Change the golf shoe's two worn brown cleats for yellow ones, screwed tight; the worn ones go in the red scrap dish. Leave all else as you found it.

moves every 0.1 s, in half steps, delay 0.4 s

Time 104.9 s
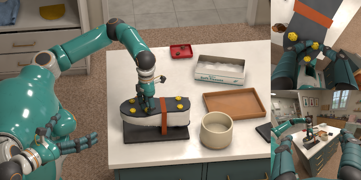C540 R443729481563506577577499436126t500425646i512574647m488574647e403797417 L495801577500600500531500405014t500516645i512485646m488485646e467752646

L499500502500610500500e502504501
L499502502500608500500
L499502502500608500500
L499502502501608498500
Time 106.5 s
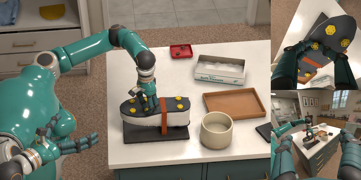C540 R443729481563506577577499436126t500425646i512574647m488574647e403797417 L495802578500600500441500581014t500516645i512485646m488485646e469760646

L498500499500470500500t500502500i500498500m500498500
L498500499500450500500t500503500i500496500m500497500
L498500499500424500500t500503500m500497500
L500500500500404500500t500502500
L500500500500396500500
L501500498500394500500m500499500e496486502
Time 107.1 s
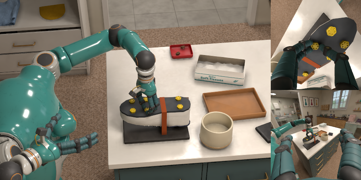C540 R443729481563506577577499436126t500425646i512574647m488574647e403797417 L495802578500600500433500574017t500518645i512484646m488483647e469760646

L501500498500394500500t500501500m500499500
L501500498500394500500
L501502498500394500500i500499500m500499500
L501500498500394500500
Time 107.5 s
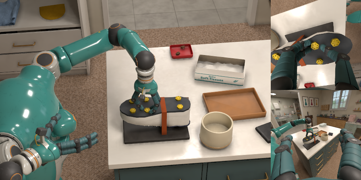C540 R443729481563506577577499436126t500425646i512574647m488574647e403797417 L495802577500600500401500517023t500520645i512480646m488481647e469759646

L501500498500394500500
L500500500500394500500t500501500
L502500501500394500500e496484502
L503500500500394500500
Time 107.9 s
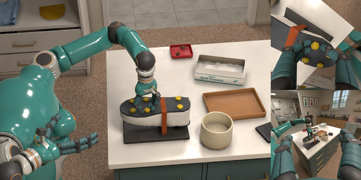C540 R443729481563506577577499436126t500425646i512574647m488574647e403797417 L495802577500600500419500441024t500521645i512480646m488480647e468756645

L503500500500394500500
L501500498500402500500
L500500500500440500500
L500500500500478500500
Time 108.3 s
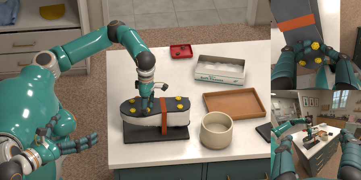C540 R443729481563506577577499436126t500425646i512574647m488574647e403797417 L495802577500600500486500401025t500522645i512479646m488480647e468754646

hold
hold
Lt500497500i500504500m500504500
L500500500500504500500t500496500m500505500
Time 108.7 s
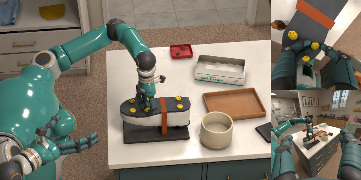C540 R443729481563506577577499436126t500425646i512574647m488574647e403797417 L495802577500600500549500413025t500522645i512479646m488480647e467752645

L500500500500510500500i500504500m500505500
L500500500500516500500t500496500i500504500m500505500
L500500500500532500500t500496500i500504500m500505500
L500500500500552500500t500501500i500505500m500500499
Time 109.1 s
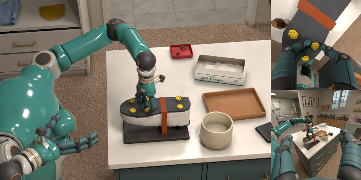C540 R443729481563506577577499436126t500425646i512574647m488574647e403797417 L495802577500600500550500414023t500521645i512481646m488481647e467752645

L498502499500572500500t500497499i500503499m500503499
L498504499500588500500t500489495i500508496m500510496
L498506499500594500500t500481491i500513494m500515494
L498506499500592500500t500480491i500515494m500516494e500506503
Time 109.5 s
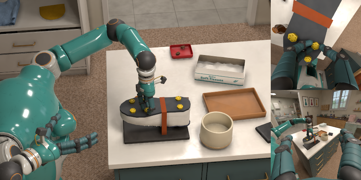C540 R443729481563506577577499436126t500425646i512574647m488574647e403797417 L495802577500600500533500406016t500517646i512484647m488485647e467753645

L500506500500582500500i500515494m500515494
L500506500500570500500
L500506500500558500500
L500506500499552502500
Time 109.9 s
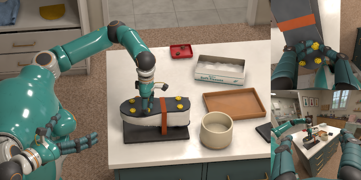C540 R443729481563506577577499436126t500425646i512574647m488574647e403797417 L495802577500600500469500405013t500516644i512485646m488486646e468755645

L500506500499546502500
L500506500500540500500
L500506500500536500500
L500506500500534500500
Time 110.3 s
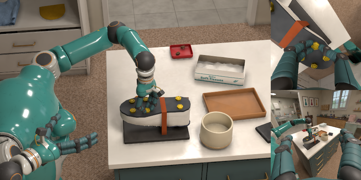C540 R443729481563506577577499436126t500425646i512574647m488574647e403797417 L495802577500600500427500432013t500516644i512485646m488486646e468756646

L500506500500534500500
L500506500500532500500
L500506500500524500500
L500506500500514500500
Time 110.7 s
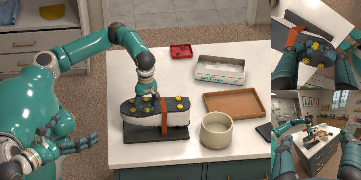C540 R443729481563506577577499436126t500425646i512574647m488574647e403797417 L495802577500600500410500456013t500516644i512485646m488487646e468757646

L500506500500512500500
L500506500500512500500
L501506498500512500500
L500506497502510501500i500516494m500512495
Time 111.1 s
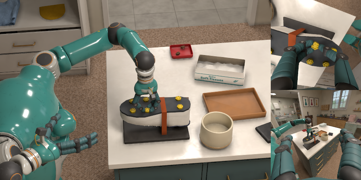C540 R443729481563506577577499436126t500425646i512574647m488574647e403797417 L495802577501600500403500474012t500516644i512485646m488487646e468758646

L500506497502510501500
L500506497500512500500
L500506497499512502500
L500506497499512502500
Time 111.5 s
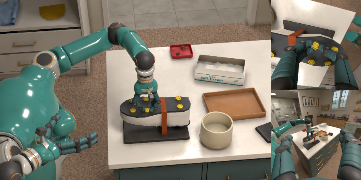C540 R443729481563506577577499436126t500425646i512574647m488574647e403797417 L495802577501600500402501482012t500515644i512485646m488488645e468758646

L500506497500512500500
L500506497500512500500
hold
hold
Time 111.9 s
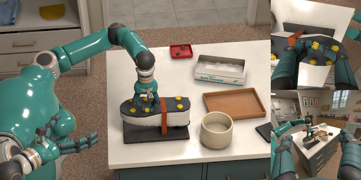C540 R443729481563507577577499436126t500425646i512574647m488574647e403797417 L495802578500600500401500489012t500515644i512484646m488489645e468758646

Lt500486494i500513495m500507497
L498500496t500495498i500505499m500502499
L498488496500500500500t500501500i500499500m500499500
L494468498498494499500t500502500i500498500m500498500e496476502
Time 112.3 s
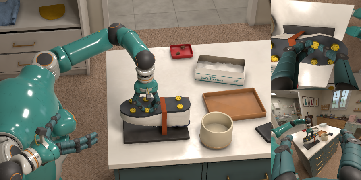C540 R443729481563506577577499436126t500425646i512574647m488574647e403797417 L495802578500600499400500495011t500515644i512484646m488489645e468758646

L482438501492470491500t500504500i500498499m500497500
L468420508487442484500t500508501i500493500m500490500
L458416515482426483500t500516501i500485501m500482501
L454424517479420488500t500519501i500482501m500478501
L451430517475424493500t500516501m500483501
